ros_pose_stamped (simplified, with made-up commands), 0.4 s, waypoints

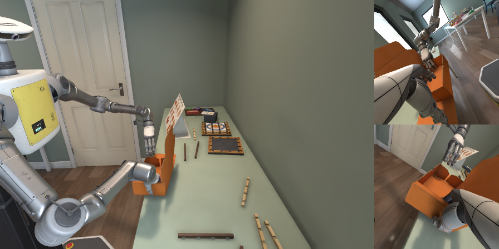R 529 11 805, -1 -1 -100, 18 98 -1, 3, tips 19 53 131, 25 72 135, 6 73 133, -11 73 130. L 491 325 879, 2 -17 -98, -13 98 -18, 101, tips 11 -4 136, 25 -119 132, 6 -122 134, -12 -121 129. Base. Camera 651 -824 1524, 7 92 -39, 100 -9 -2
right_pose: {position: {x: 0.5286, y: 0.0114, z: 0.8047}, orientation: {x: -0.092, y: -0.996, z: 0.003, w: 0.003}}
right_gripper: {position: 0.0033}
right_thumb: {thumb_x: 0.0192, thumb_y: 0.0528, thumb_z: 0.1310}
right_index: {index_x: 0.0247, index_y: 0.0719, index_z: 0.1346}
right_middle: {middle_x: 0.0062, middle_y: 0.0727, middle_z: 0.1335}
right_ring: {ring_x: -0.0115, ring_y: 0.0730, ring_z: 0.1305}
left_pose: {position: {x: 0.4915, y: 0.3246, z: 0.8790}, orientation: {x: -0.067, y: 0.994, z: -0.088, w: 0.004}}
left_gripper: {position: 0.1010}
left_thumb: {thumb_x: 0.0107, thumb_y: -0.0036, thumb_z: 0.1363}
left_index: {index_x: 0.0251, index_y: -0.1193, index_z: 0.1321}
left_middle: {middle_x: 0.0063, middle_y: -0.1222, middle_z: 0.1338}
left_ring: {ring_x: -0.0123, ring_y: -0.1215, ring_z: 0.1287}
base: {forward: 0.0000, left: 0.0000, turn_left: 0.000}

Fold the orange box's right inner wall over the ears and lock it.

right_pose: {position: {x: 0.5310, y: 0.0118, z: 0.8049}, orientation: {x: -0.092, y: -0.996, z: 0.004, w: 0.002}}
right_gripper: {position: 0.0000}
right_thumb: {thumb_x: 0.0147, thumb_y: 0.0768, thumb_z: 0.1180}
right_index: {index_x: 0.0226, index_y: 0.0511, index_z: 0.1274}
right_middle: {middle_x: 0.0060, middle_y: 0.0629, middle_z: 0.1295}
right_ring: {ring_x: -0.0113, ring_y: 0.0690, ring_z: 0.1299}
left_pose: {position: {x: 0.4912, y: 0.3190, z: 0.8799}, orientation: {x: -0.067, y: 0.994, z: -0.088, w: 0.003}}
left_gripper: {position: 0.0990}
left_thumb: {thumb_x: 0.0095, thumb_y: 0.0043, thumb_z: 0.1334}
left_index: {index_x: 0.0251, index_y: -0.1071, index_z: 0.1352}
left_middle: {middle_x: 0.0062, middle_y: -0.1101, middle_z: 0.1349}
left_ring: {ring_x: -0.0114, ring_y: -0.1104, ring_z: 0.1311}
base: {forward: 0.0000, left: 0.0001, turn_left: 0.000}
